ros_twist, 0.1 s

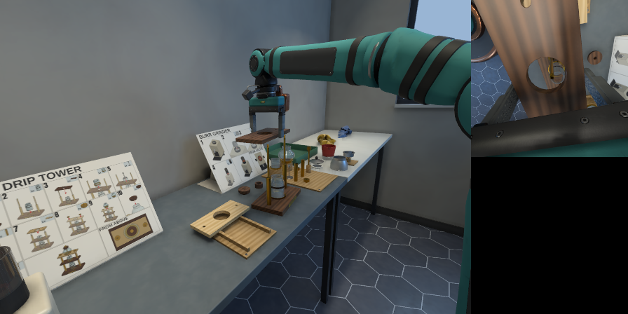R 583 -272 302, 0 1 -100, 100 -6 0, 95. Camera 263 397 443, 54 -79 -29, -83 -55 -6

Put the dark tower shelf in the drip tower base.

twist: {linear: {x: 0.011, y: -0.203, z: 0.002}, angular: {x: 0.04, y: -0.04, z: 0.11}}
gripper: {position: 0.084}
